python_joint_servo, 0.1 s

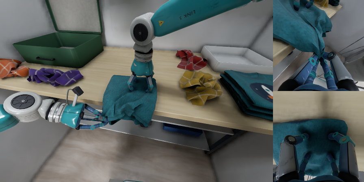R joints 83 8 -98 59 -91 60 28, 497 18 826, 10 4 -99, -76 -65 -10, 72, tips 0 -43 123, 42 0 123, 0 42 123, -42 0 123. L joints 3 38 -33 98 -86 46 -102, 343 142 775, 18 -86 -48, -33 -51 79, 1, tips 0 10 125, 6 0 128, 0 -5 127, -7 0 126. Torso joints 491. Base. Head 5 42. Camera 160 7 1092, 74 7 -67, 9 -100 0
right.servo_j([1.446, 0.148, -1.704, 1.022, -1.591, 1.054, 0.487])
right.gripper.move(0.072)
right.move_thumb(0.000, -0.043, 0.123)
right.move_index(0.042, 0.000, 0.123)
right.move_middle(0.000, 0.042, 0.123)
right.move_ring(-0.042, 0.000, 0.123)
left.servo_j([0.053, 0.665, -0.580, 1.717, -1.504, 0.802, -1.789])
left.gripper.move(0.001)
left.move_thumb(0.000, 0.010, 0.125)
left.move_index(0.006, 0.000, 0.128)
left.move_middle(0.000, -0.005, 0.127)
left.move_ring(-0.007, 0.000, 0.126)
torso.move(0.491)
base.move(0.000, 0.000, 0.000)
head.move(0.089, 0.732)

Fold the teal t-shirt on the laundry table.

right.servo_j([1.446, 0.148, -1.704, 1.023, -1.592, 1.053, 0.488])
right.move_middle(0.000, 0.043, 0.123)
right.move_ring(-0.043, 0.000, 0.123)
left.servo_j([0.021, 0.686, -0.570, 1.777, -1.528, 0.775, -1.852])
left.gripper.move(0.000)
left.move_thumb(0.000, -0.023, 0.099)
left.move_index(-0.043, 0.000, 0.083)
left.move_middle(0.000, 0.042, 0.083)
left.move_ring(0.033, 0.000, 0.084)
head.move(0.088, 0.730)
